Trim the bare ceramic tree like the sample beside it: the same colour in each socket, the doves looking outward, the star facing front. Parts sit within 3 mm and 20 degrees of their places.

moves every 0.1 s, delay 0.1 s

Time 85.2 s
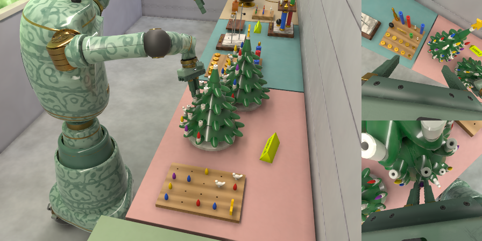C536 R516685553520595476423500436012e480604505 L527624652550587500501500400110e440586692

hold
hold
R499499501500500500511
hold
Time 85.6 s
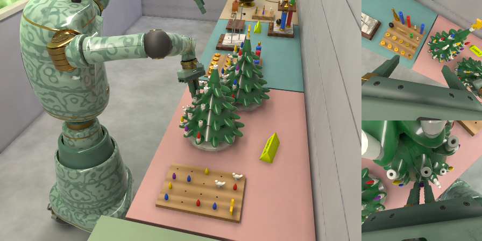C536 R516686553520595476423500436012e480604505 L527624652550587500501500400110e440586692

hold
R498497502
R494494506
R487491508500499500500
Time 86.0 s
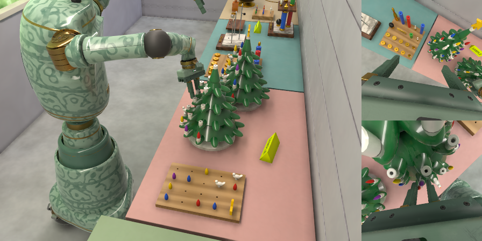C536 R515685554520595476423500436023e480603506 L527624652550587500501500400110e440586693

R480489508500497500500
R474493497500495500500
R468501482500495500500
R467508468500495501500e494502466
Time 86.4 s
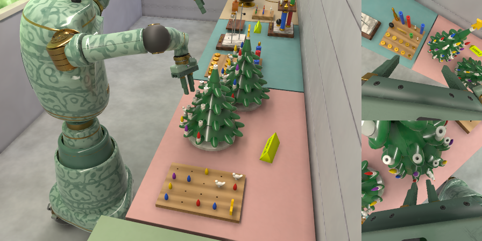C536 R506682555522595477427500432023e479599501 L527624653550587500501500400110e440586693

R470511460500494501500e491507457
R476512455500494500500e487508453
R481513452500494500500e482508450
R488513450500494501500
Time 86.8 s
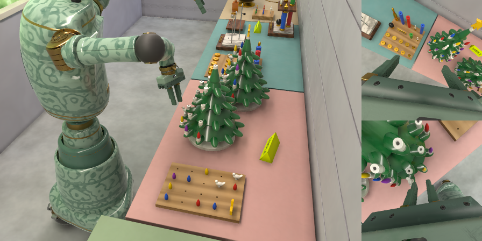C536 R494687537523595480433501426023e473602481 L527624652550587500501500400110e440586693

R495512449500494500503
R502513449499494500500
R507512450499494500500
R510511450500494500500e462522460
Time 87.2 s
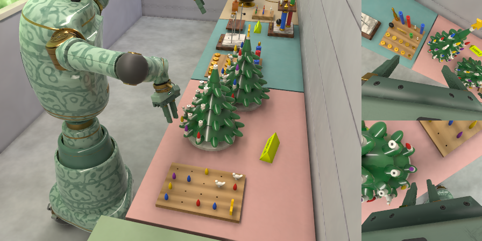C536 R493693514525595482440500420026e459608460 L527624652550587500501500400110e440586693

R512511450500494500500
R513512449499494500500
R514511450499494499500
R514511450500494499500
